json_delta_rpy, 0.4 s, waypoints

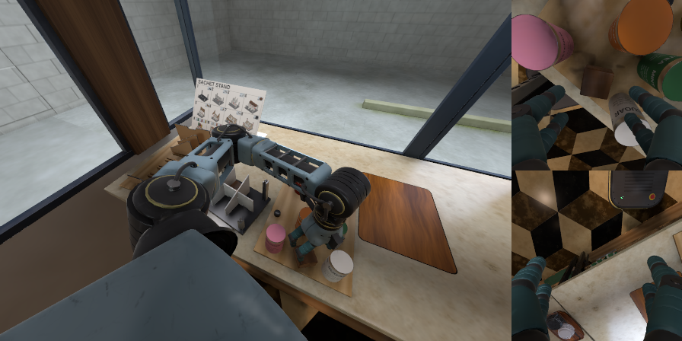R 343 -329 333, 0 0 -100, 0 100 0, 112, tips 19 -66 131, 19 66 131, -19 66 131, -19 -66 131. L 321 128 117, 0 0 -100, 96 -27 0, 72, tips 19 44 131, 19 -44 131, -19 -44 131, -19 43 132. Base. Head 55 45. Camera 99 66 568, 40 58 -71, 82 -57 0

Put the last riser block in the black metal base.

{"right": {"position": {"x": 0.1, "y": -0.1, "z": -0.1}, "rotation": {"roll": -0.1, "pitch": 0.1, "yaw": 0.0}}, "left": {"position": {"x": 0.1, "y": 1.9, "z": -76.1}, "rotation": {"roll": 0.0, "pitch": 0.0, "yaw": 0.5}, "thumb": {"thumb_x": 0.0, "thumb_y": 0.2, "thumb_z": 0.0}, "index": {"index_x": 0.0, "index_y": -0.4, "index_z": 0.0}, "middle": {"middle_x": 0.0, "middle_y": -0.3, "middle_z": 0.0}, "ring": {"ring_x": 0.0, "ring_y": 0.4, "ring_z": 0.0}}}
